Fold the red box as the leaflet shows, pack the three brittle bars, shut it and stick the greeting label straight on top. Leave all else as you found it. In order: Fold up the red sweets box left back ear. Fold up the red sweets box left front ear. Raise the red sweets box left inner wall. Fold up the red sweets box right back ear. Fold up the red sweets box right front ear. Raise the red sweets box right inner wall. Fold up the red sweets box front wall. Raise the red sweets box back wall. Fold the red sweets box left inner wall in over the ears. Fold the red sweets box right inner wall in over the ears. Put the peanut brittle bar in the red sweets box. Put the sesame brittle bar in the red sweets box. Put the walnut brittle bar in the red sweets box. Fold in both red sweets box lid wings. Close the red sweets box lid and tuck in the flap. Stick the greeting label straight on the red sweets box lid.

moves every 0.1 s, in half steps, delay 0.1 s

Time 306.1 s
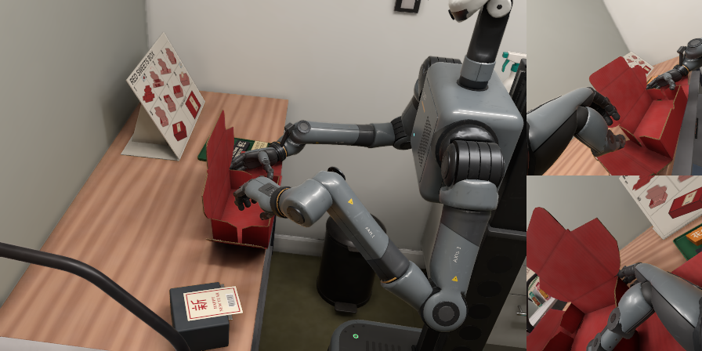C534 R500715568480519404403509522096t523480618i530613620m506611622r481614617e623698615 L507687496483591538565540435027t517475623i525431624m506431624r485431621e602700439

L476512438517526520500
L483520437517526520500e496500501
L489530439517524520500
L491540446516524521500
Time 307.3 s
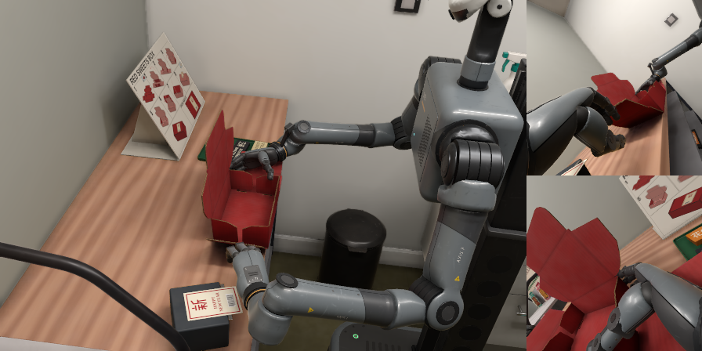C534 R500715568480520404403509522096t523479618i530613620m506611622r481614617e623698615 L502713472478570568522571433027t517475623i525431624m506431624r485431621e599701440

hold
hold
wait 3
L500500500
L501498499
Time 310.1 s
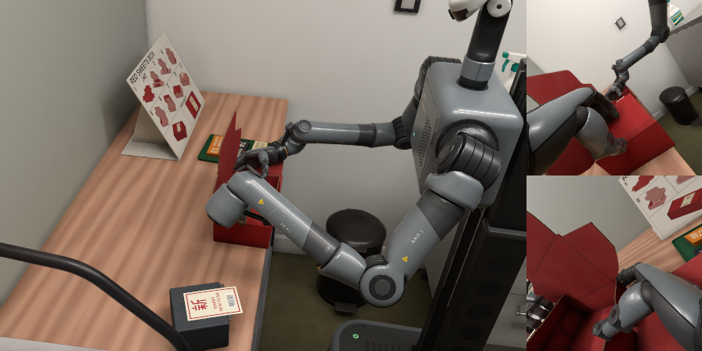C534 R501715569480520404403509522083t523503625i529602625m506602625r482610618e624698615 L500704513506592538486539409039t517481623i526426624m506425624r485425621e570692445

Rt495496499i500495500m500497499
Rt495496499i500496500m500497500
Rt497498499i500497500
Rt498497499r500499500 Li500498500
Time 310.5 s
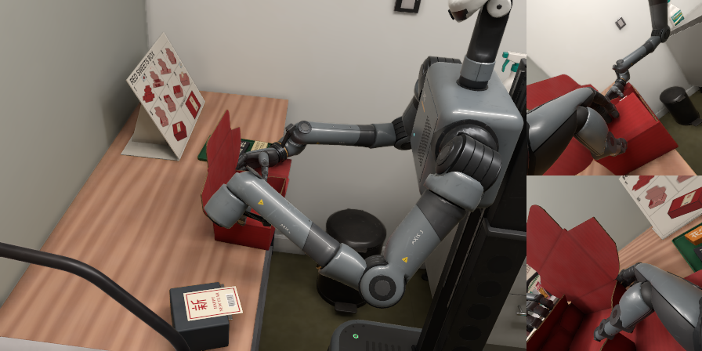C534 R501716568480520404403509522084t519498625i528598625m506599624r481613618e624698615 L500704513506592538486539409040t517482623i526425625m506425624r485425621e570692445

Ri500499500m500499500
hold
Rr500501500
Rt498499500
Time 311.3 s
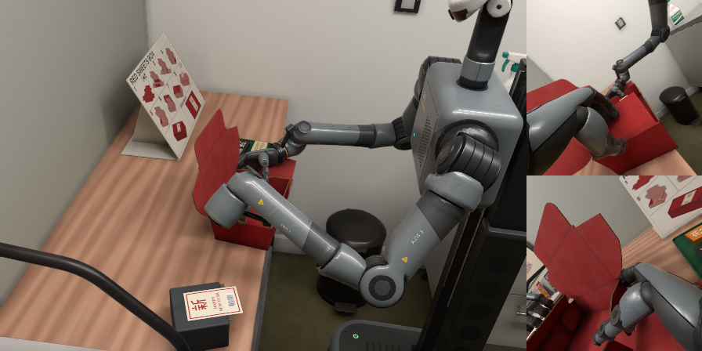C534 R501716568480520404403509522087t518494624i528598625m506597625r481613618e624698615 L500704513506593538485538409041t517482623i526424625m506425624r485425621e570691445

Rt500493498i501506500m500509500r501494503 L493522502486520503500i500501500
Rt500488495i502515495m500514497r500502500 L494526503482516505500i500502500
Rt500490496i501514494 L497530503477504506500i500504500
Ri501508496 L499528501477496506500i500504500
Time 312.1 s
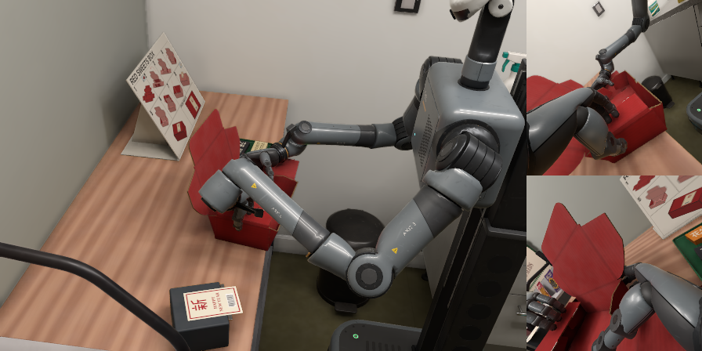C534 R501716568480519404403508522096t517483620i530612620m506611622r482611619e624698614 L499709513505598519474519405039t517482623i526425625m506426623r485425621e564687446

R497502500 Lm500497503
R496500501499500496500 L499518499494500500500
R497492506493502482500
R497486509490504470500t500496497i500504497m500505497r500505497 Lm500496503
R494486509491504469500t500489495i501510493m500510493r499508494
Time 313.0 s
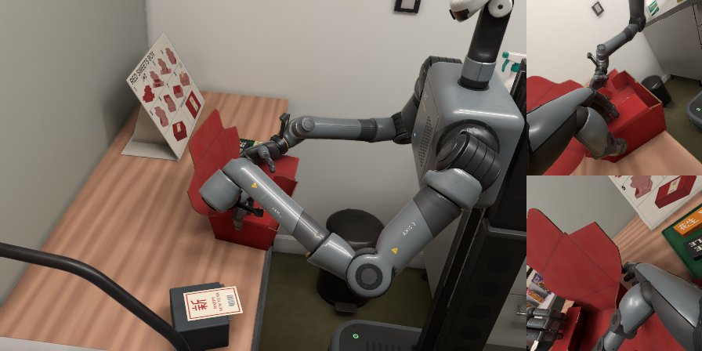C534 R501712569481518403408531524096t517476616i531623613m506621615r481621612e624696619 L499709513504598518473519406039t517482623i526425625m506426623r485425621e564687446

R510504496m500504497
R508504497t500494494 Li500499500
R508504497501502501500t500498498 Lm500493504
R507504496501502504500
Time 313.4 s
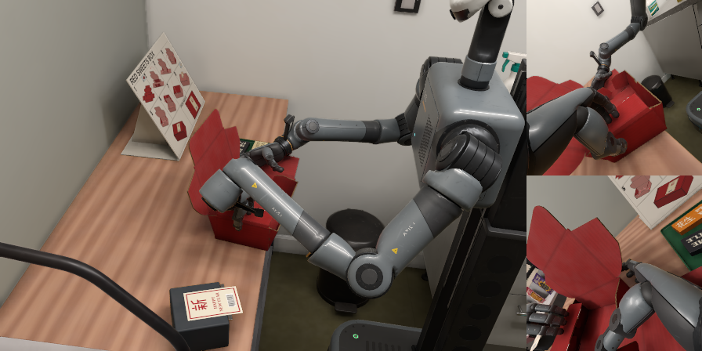C534 R504713568480518404408530525096t517464607i532629606m506631608r479631604e627696618 L499709513504598519473519405039t517482623i526426625m506426624r485425621e564687446

R508506494t500499499
R510506496
R510504496501500501500 L499520501m500493503
R507504496r500500501
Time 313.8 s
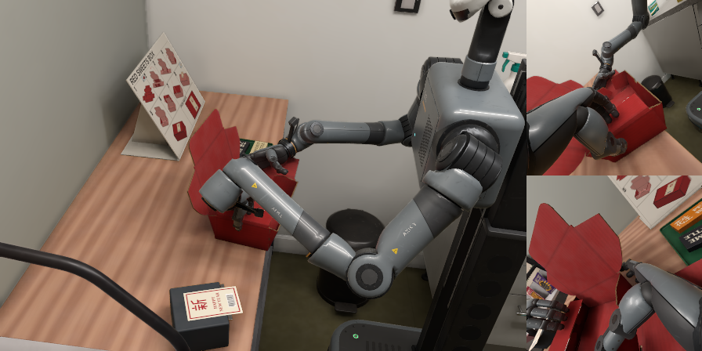C534 R506713567478518404407528526096t517463606i532629606m506631607r479631603e630697617 L499709513504598519473519405040t517482623i526425625m506426625r485425621e564687446

R507506496500502500500 Lm500492503
R508506494500502500500
R507504496r500499500
hold
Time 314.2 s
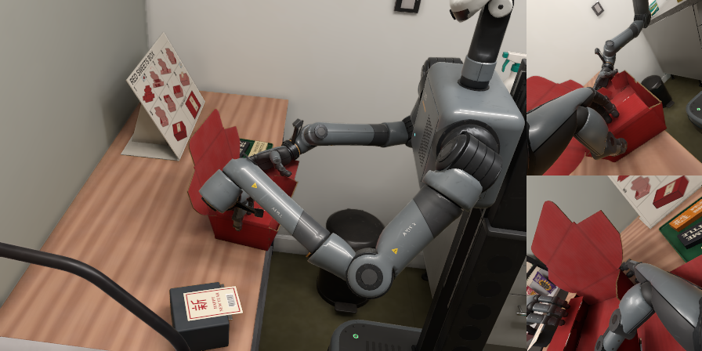C534 R509714566477519404407526527096t517463606i532629606m506631607r479631604e633697616 L499709513504598519473519405040t517482623i526425625m506426624r485425621e564687446

R499504501500500500500
Ri500499501
Lm500492503
hold
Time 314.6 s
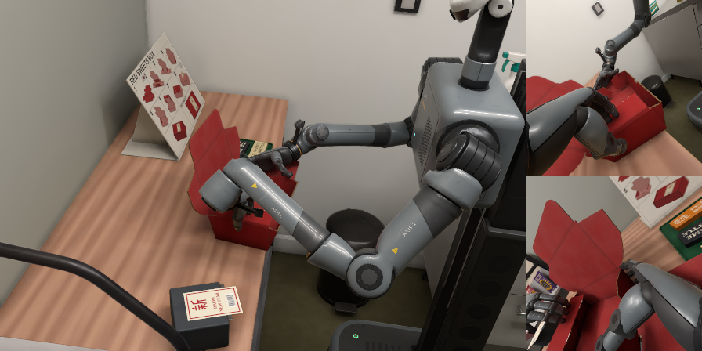C534 R510714566477519404407525527096t517463606i532631605m506631607r480630604e633697616 L499709513504598519473519405040t517482623i526425625m506425624r485425621e564687446

R497504500500500503500i500498502r500501499
R497506500502500510500
R499508499502500513500 Lm500492504
R496508499503500511500
R494508500504500510500
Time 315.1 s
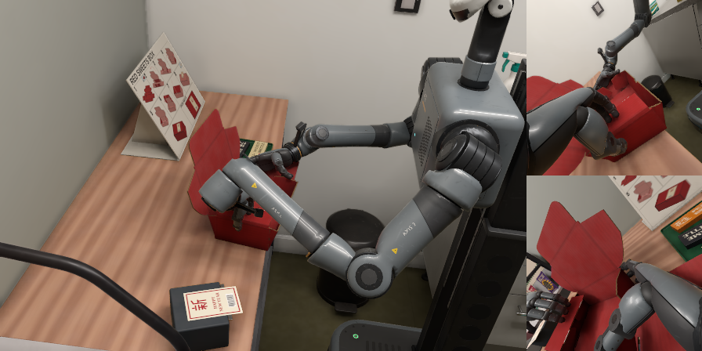C534 R510715566476518405406520527096t518463606i532631606m506631607r479631603e634697616 L498709513504598518473519405041t517482623i526425625m506424624r485425621e564687446

R489508503503500508500i500497502 L499516501m500493503
R483508503502500507500t494501500 L500514503
R479508505502500507500t492501500 L500514503
R477508506t492501500i500501500 Lm500496502
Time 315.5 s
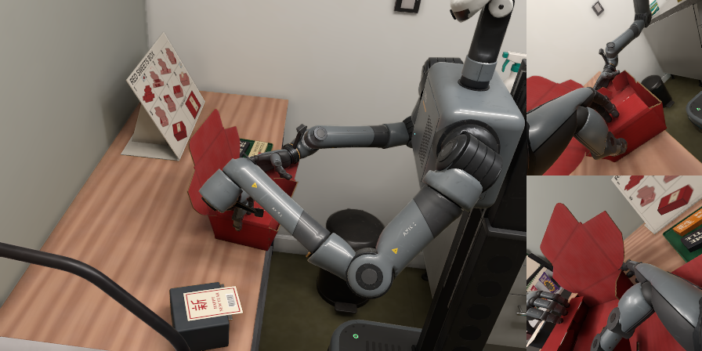C534 R509715566475519405405515528096t522462606i532629607m506631607r479631603e633697616 L498709513504598518474519405041t517482623i526425625m506423626r485425621e564687446

R480502506501500504500t499500500i500501499r500500501
R485502504501500504500t502500500i500501499 Lm500497501
Lm500498501
hold
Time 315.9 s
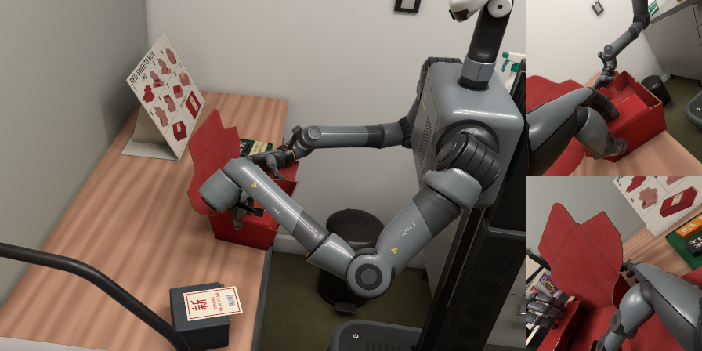C534 R505716567475519405405512527096t515463606i532629607m506631607r479631604e629698616 L499709513504598518473519405042t517482623i526425625m506422626r485425621e564687446

Lm500499501
Lm500500501
hold
Lm500501501
R500500500
R501500499 Lm500502501
R500500500
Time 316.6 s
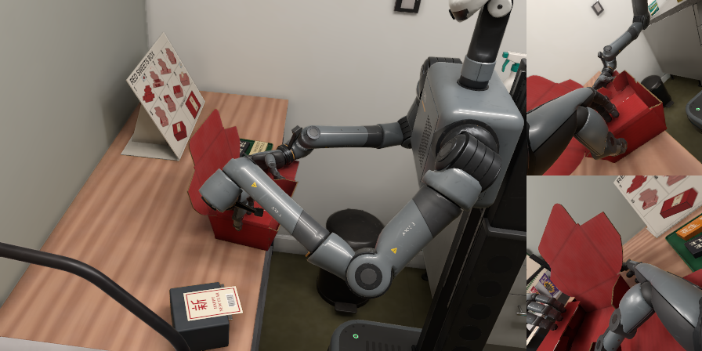C534 R505716567475519405404511527096t517464606i532629607m506631607r479631604e629698616 L499709513504598518473519405041t517482623i526425625m506422625r485425621e564687446

L499512499m500502500
Lm500503500
hold
R506498517503500503500
R516492544506498508500t500501500r500498501 Lm500504501
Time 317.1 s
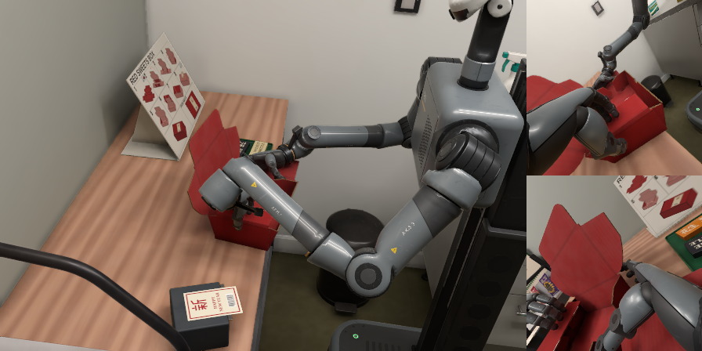C534 R505716568475519405404510527096t517464606i532629607m506631607r479631604e629697616 L499709513504598518473518405041t517482623i526425625m506423625r485425621e564687446

R528488555507498513500t500505505i499494505m500494505r501493506
R538486550507500513500t500509509i499489510m500489510r501487510
R546482528509498514500t500512509i499488510m500488510r501488509 Lm500504500
R547476501510496515500t500512506i499489508m500489508r501494504
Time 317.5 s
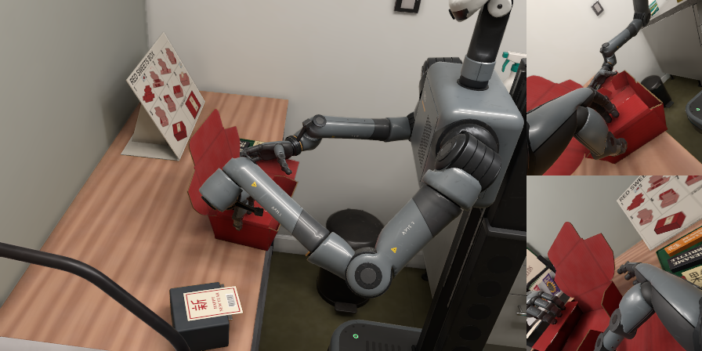C534 R512713578473522406404500527096t517471614i531622614m506623615r481621612e636695619 L499709514504598518473518405041t517482623i526425625m506424625r485425621e564687446

R535468481509496517500t500504502i500497501m500499500r500496503
R518462473506496520500t500514506i500492503m500497500r500496503
R501464467505494518500t500497499i500498501m500497502
R491472463504494515500t500495497 Lm500504500
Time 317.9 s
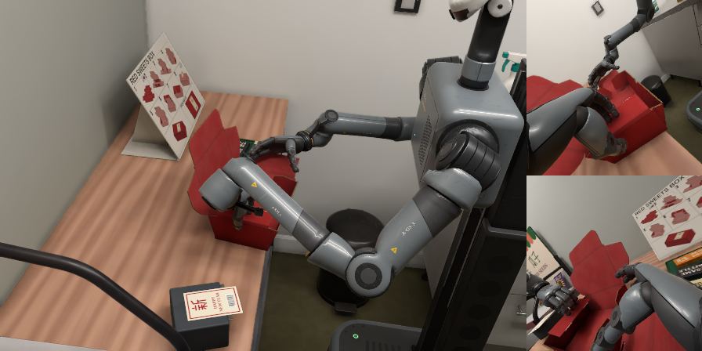C534 R519705574473524407404485524096t517483620i530613619m506617618r481615617e644694617 L499709513504598518473518405040t517482623i526425625m506424625r485425621e564687446

R485486463503496511500t500493496
R482496463502498507500t500500499
R484504468501500504500t500504501i500497501m500498500
R486506478t500517506i499490504m500494501
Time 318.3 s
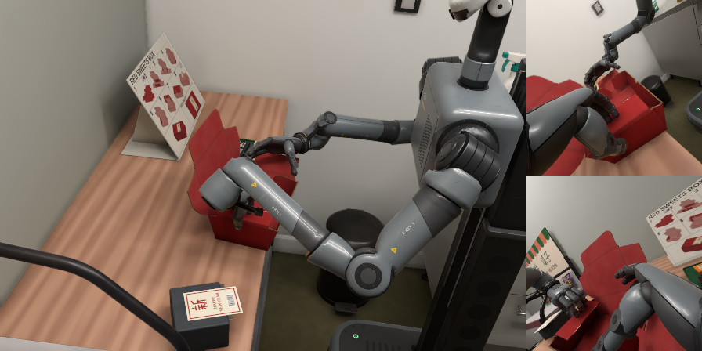C534 R517703567474525407405477521096t517477617i530613619m506614621r481614617e641696615 L499709513504598518473518405040t517482623i526425625m506425624r485425621e564687446

R490506487t500501501i500501500m500501500
R493508493501500501500t500505501i500499500m500499500
R494506497t500493497i501505498m500503499
hold
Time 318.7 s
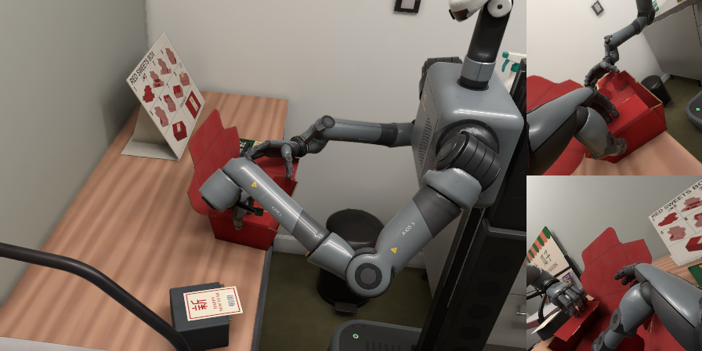C534 R515704564473525407405475521096t517485620i530610621m506612621r481614617e639697614 L499709513504598518473518405040t517482623i526425625m506425624r485425621e564687446

hold
R499502499t500498500m500501500
R499512499
R500520500
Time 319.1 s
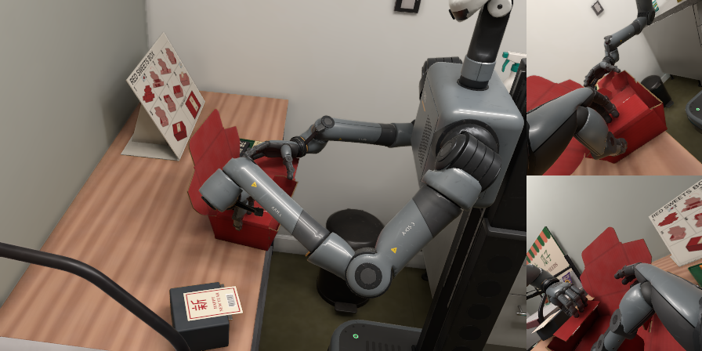C534 R514704564473525407405475521096t517480618i530613620m506614620r481614617e639697614 L499709513504598518473518405040t517482623i526425625m506425624r485425621e564687446

R500522500
R499518499
R499514499
Rr500499500
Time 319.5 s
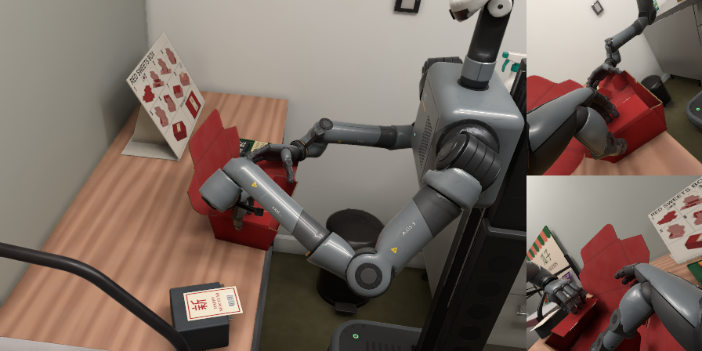C534 R515707564473525407406475521096t519480618i530613620m506614620r481615617e639698612 L499709513504598518473518405040t517482623i526425625m506425624r485425621e564687446

Rt498500499
Rt497500499
Rr500498501
Rt496499499
Rt495499499
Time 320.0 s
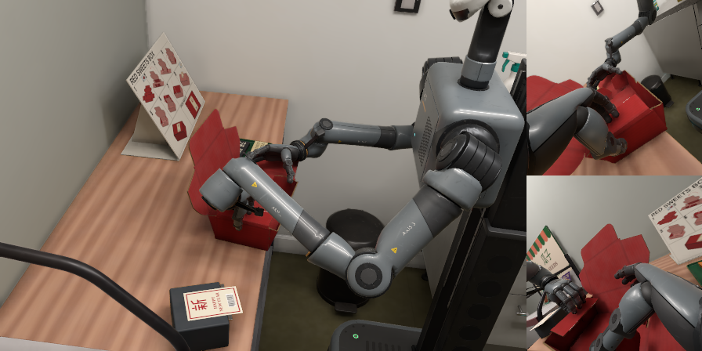C534 R515707564473525407406474521096t519481618i530613620m506614620r481615616e639698612 L499709513504598518473518405040t517482623i526425625m506425624r485425621e564687446

R497516500
R500520500499500499500t495499499r500497501
R501522501
R500522503499500499500t493498499
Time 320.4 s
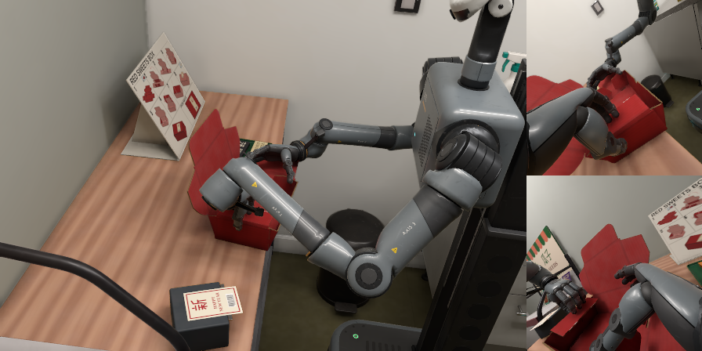C534 R515707564472525407406474521096t520481618i530613620m506614620r481615617e639699611 L499709513504598518473518405040t517482623i526425625m506425624r485425621e564687446

Rt495498499i500499500r500498501
R499522504500500497500t496503501i500497501m500498501
Rt496507502i500495502m500497501 Lm500503501
R499520501499500499500t495507502r500498501
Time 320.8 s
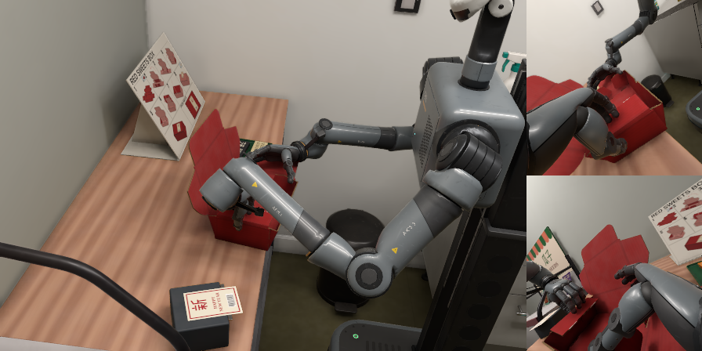C534 R515708564472525407406473521096t522481618i530611620m506614621r481616616e639699611 L499709513504598518474518405040t517482623i526425625m506425624r485425621e564687446

R499520501i500498501
Rt494502501i500501500
Rt494499500i500502499m500501500 Lm500503500
Ri500500501m500500501r501491505
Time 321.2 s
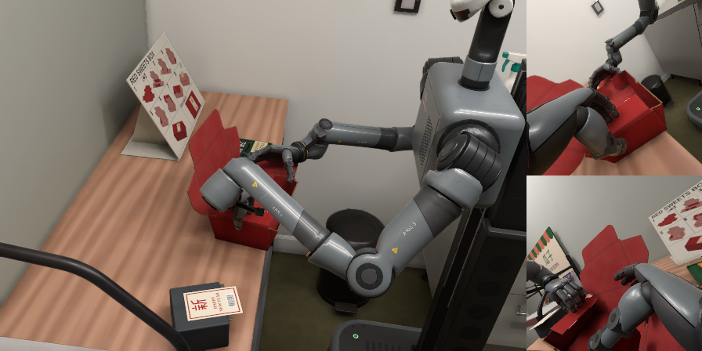C534 R515708564472525407406472521096t523486620i529608621m506611621r481617616e640699610 L499709513504598518474518405040t517482623i526425625m506425625r485425621e564687446

Rt494504501i500497501m500498501r501489506 L499510499
R494520500t494503501r500497501 L497506497
Rt494505502i500496501m500497501r500495502 L497506497
R499522501t494505502i500498501r500495502 Lm500502500
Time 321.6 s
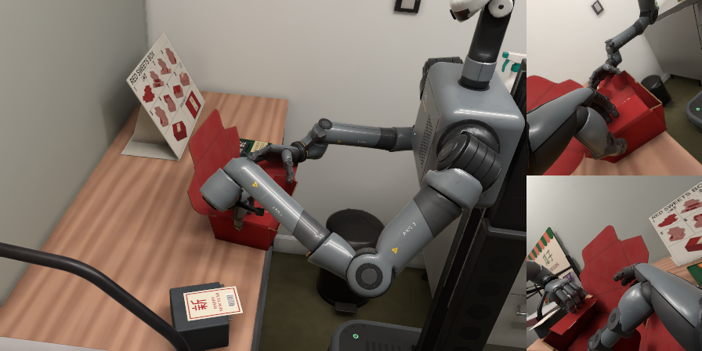C534 R515708564472525407407471521096t524485620i529606622m506610622r481615617e639699610 L499709513504598518474518405040t517482623i526425625m506426625r485425621e564687446

R500522503499500496500t494505501i500498501r500496501
R499522501t494505501i500497502m500498501r500495502 Lm500502500
R499522501499500496500t494507502i500494503m500495502r500496501
R500524500t494500500i500497501m500497501r500498501 Lm500501500
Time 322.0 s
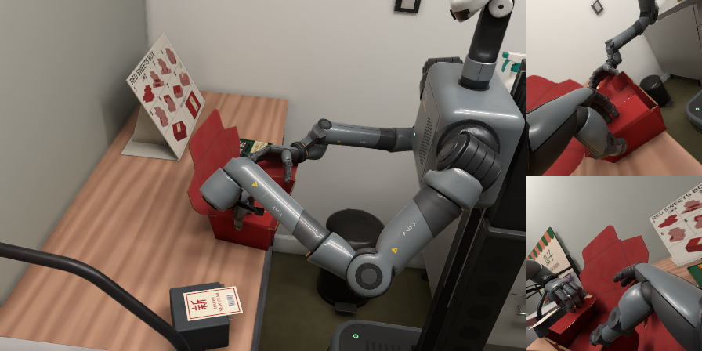C534 R515708564472525407407470521096t523492623i529604623m506608623r481615617e639699610 L499709513504598517474518405040t517482623i526425625m506426625r485425621e563687446

Rt494499500m500498501
R497522500497500494500t494503501i500498500m500496500r500498501
Ri500498501
hold
